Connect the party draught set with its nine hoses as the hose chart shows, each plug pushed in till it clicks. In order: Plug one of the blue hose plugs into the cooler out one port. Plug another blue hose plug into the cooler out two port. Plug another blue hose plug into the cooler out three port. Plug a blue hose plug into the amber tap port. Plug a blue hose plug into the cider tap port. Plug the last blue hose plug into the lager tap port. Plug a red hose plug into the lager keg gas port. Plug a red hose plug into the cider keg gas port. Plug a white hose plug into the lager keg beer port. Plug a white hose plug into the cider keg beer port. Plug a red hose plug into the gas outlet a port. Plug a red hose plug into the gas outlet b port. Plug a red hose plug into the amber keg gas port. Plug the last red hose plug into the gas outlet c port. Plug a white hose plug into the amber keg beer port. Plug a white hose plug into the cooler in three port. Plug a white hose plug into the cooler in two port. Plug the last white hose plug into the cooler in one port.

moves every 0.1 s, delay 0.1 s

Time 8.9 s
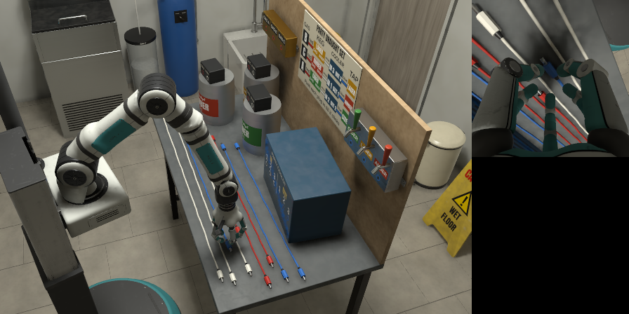C543 R494848522502600494469507595041t500471646i527491646m517523647r483523647l473491646e447694523

R499517499t500501500i499500500m499499500r501499500l501500500
R500511498t500505500i496501500m497496500r503496500l504501500
R500507497
R499504498499500499500t500499500i496501500l504501500
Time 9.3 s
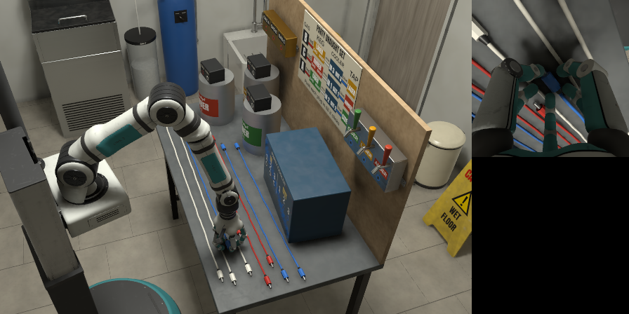C543 R494857522502600494468507595039t500473646i527491646m516522647r484522647l473491646e452701522

R499501500497501499500t500499500i500500499m499500499r501499499l500500499
R498499501494500499500i501500500m500500499r500500499l499500500
R498498502492500498500t500501500i500500499m499499499r501499499l500500499
R498498502492500497500i499500500m499499500l501500500
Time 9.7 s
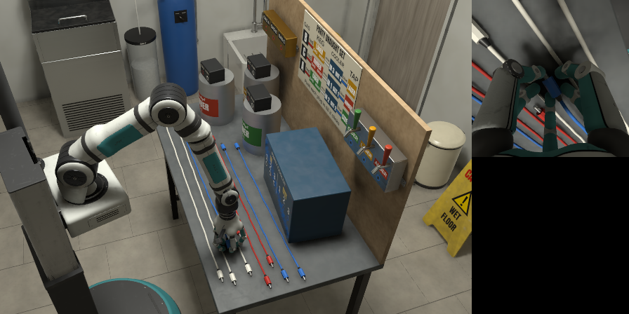C543 R494858521503599489469512594034t500474646i524492646m515520646r485519646l476492646e453702524

R499498501491500496500i499500500l501500500
R499497501488500496500
R499496503485500495500
R498496504483500494500
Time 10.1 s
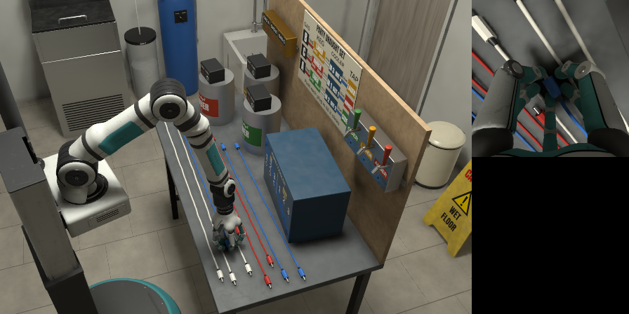C543 R494857522508596474470527591033t500475646i523492646m515519646r486519646l476492646e452702531

R498497504482500494500
R499496503483500494500
R499496503483500493500
R498497503483500494500
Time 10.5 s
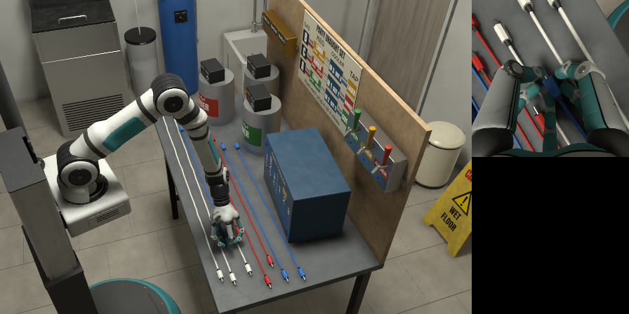C543 R494855523516586451473552581032t500475646i523492646m514519646r486519646l477492646e452706542

R498497504483500494500
R498496504483500494500
R498497503484500494500
R499498501490500496500
